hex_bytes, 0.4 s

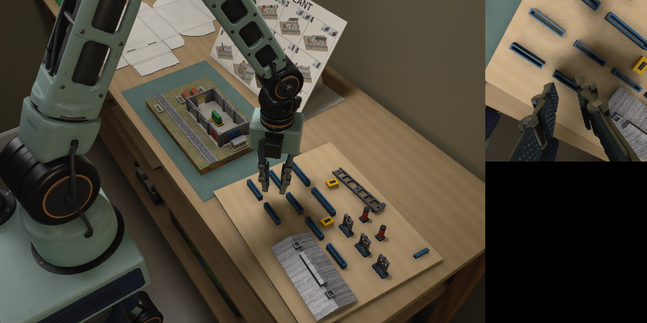R 52 767 654, 0 100 0, 98 0 -20, 25. Base. Camera 871, -2 73 68, 100 2 0

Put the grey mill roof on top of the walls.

5219ED819803804485D18800800800
